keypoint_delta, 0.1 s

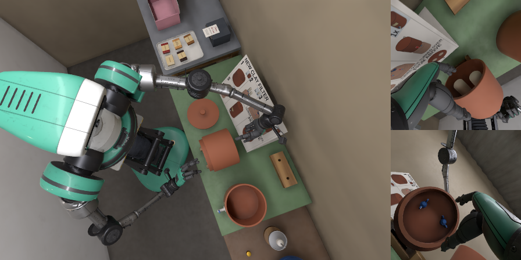R -80 1072 67, 94 7 33, -7 -92 38, 96, tips 15 -12 123, 24 106 124, 7 106 125, -10 40 66, -21 40 60. L 132 985 189, -85 43 -31, -41 -90 -13, 96, tips 15 12 123, 24 -106 124, 6 -106 125, -10 -40 66, -21 -39 60. Base. Camera 1191, -8 97 23, 100 9 0

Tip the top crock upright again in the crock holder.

R500500500t500500500i500500500m500500500r500500500l501500499 L499500499501505500497496499t500493501i500507501m500505500r500500500l500500500 B500500500
